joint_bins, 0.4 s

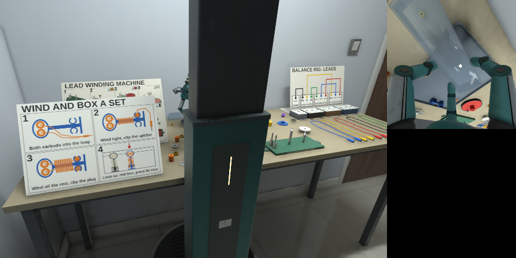R joints 15 3 97 31 -113 74, 374 -49 72, 0 -14 -99, 17 -98 14, 66, tips 0 -38 151, 44 25 153, -30 18 151. Torso joints 804. Base. Camera -683 275 468, 88 -27 -40, -29 -96 1

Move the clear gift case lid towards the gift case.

163 104 168 139 142 112 88 128 128 128 128 128 128 128 128 128 128 128 128 128
